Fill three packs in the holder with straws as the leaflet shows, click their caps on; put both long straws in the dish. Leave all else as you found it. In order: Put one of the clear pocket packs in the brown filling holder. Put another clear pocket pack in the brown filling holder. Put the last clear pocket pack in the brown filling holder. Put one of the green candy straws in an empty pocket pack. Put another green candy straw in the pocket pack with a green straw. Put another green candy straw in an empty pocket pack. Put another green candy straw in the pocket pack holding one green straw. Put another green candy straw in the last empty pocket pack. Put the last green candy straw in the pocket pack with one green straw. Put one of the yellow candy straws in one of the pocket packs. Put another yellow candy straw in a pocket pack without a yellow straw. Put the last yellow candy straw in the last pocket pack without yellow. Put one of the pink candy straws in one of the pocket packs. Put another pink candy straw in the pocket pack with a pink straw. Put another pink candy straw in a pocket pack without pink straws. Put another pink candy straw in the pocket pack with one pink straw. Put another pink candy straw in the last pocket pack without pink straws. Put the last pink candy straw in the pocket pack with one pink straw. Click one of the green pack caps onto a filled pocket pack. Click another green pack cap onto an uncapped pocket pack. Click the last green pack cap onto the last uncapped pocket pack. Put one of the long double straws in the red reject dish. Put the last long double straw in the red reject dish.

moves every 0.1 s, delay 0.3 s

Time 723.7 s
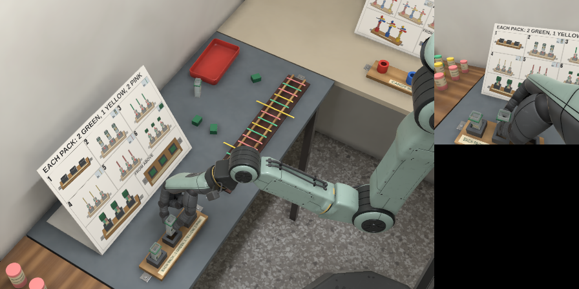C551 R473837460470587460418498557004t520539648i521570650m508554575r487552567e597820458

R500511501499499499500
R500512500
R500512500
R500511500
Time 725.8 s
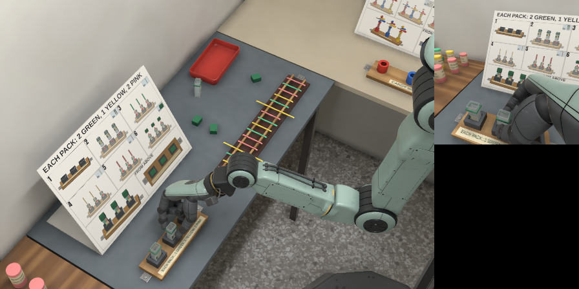C551 R473846460473586458417501556014t520532649i521577650m508554577r487550571e598821459

Rm500500503r500499504
Rm499499504
Rm499500502
Rm500500502
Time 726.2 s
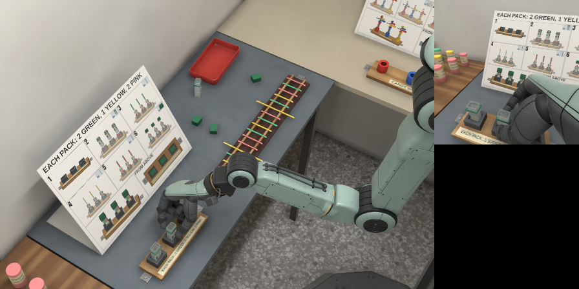C551 R473846460473586458417501556014t520533649i520579650m508553586r487549579e598821459

hold
R500496500
R500489500
R500481504501499500500
R501475510501499499500
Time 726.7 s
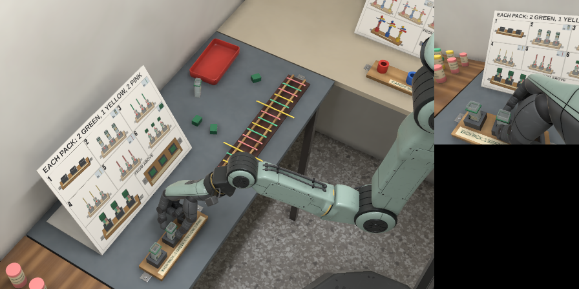C551 R473846460473586458417501556013t520533649i521579650m508552590r487548579e598821459

R502474522502498499500t500499500i500502499
R504480538504496498500
R505485549505495497500
R504486552506495498500
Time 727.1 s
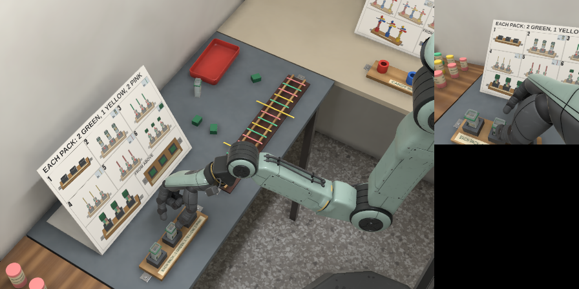C551 R474836463473587458416501555013t520533649i521579650m508552590r487548579e596820459

R505487552506495498500
R505489552506496497500
R505491554506496497500
R505493554506496498500
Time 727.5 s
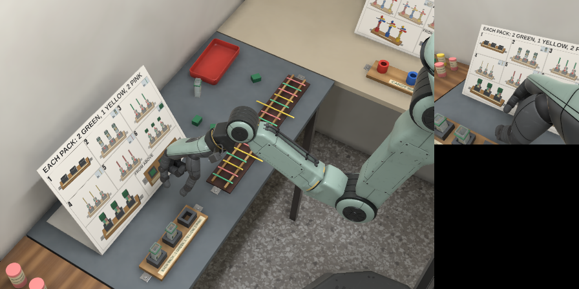C551 R476830485479591464413499548015t520532649i521581649m508552590r487548579e589819465

R506495554506496498500
R506497554506495497500
R505499554506495497500
R505500554506496498500
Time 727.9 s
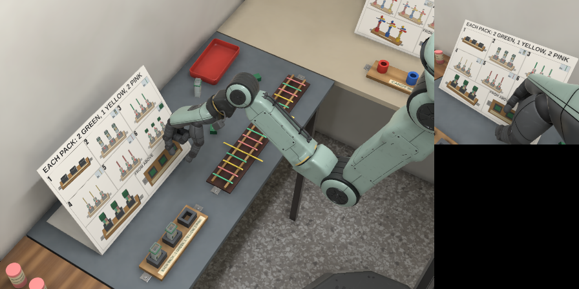C551 R478826509484594470409498542015t520532649i521581649m508552590r487548579e581815475

R505500553507496498500
R505500553507496498500
R506502554506496498500
R506504554506496498500
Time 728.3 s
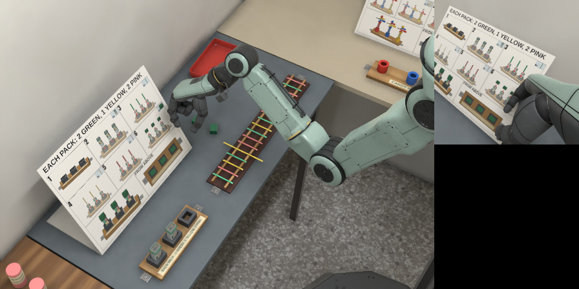C551 R481826536490597479406498534015t520532649i521581649m508552590r487548579e574809490

R505506553507496498500
R505509552507496498500
R505511552507496498500
R506512552507496498500
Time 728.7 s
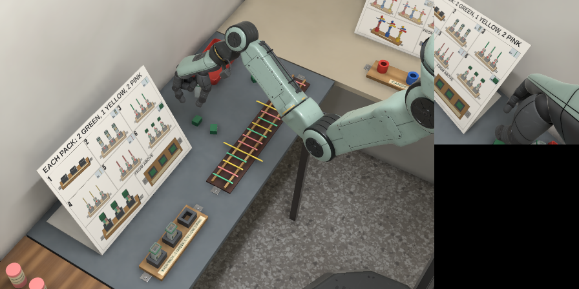C551 R484828558494599485404499529015t520532649i521581649m508552590r487548579e571803500

R506512550506496499500
R505512547506496499500
R503511537505497499500
R501511521504498499500
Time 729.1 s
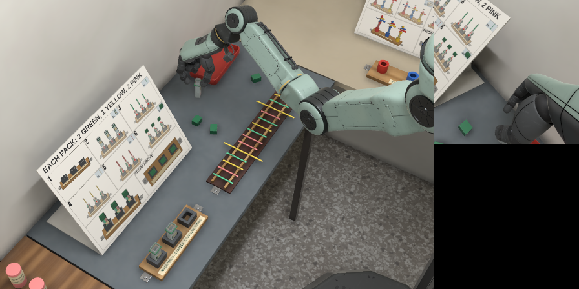C551 R486833581498600494402500522015t520532649i521581649m508552590r487548579e568793513

R500509508
hold
hold
hold
